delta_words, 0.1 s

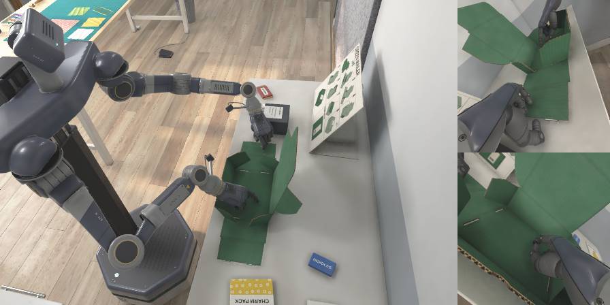R -43 968 616, 8 100 1, 99 -8 -8, 0, tips 33 78 94, 29 110 122, 5 40 63, -10 37 59, -22 38 55. L 52 975 910, 6 99 -13, -34 14 93, 21, tips 17 -22 106, 17 -72 108, 7 -44 74, -10 -40 66, -21 -39 60. Base. Camera 973, -6 74 67, 100 8 0

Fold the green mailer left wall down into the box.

R left 5 down 17 away 1 tipnear 1 tipleft 5t500500500i499479505m500500500r500500500l500500500 L right 1 down 5 near 2 tipaway 0 open 1t500500501i500500500m500500500r500500500l499500499 B500500500
